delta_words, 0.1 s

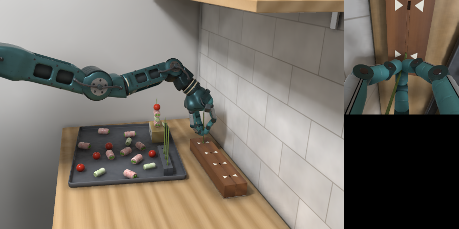R 114 494 1174, 19 98 7, -95 17 24, 0, tips 0 -8 152, 7 4 152, -7 4 152. Base. Camera 587, 0 35 94, 100 -1 0

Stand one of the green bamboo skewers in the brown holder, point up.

R down 5 tipaway 0 open 1t500505497i494494496m507495496 B500500500
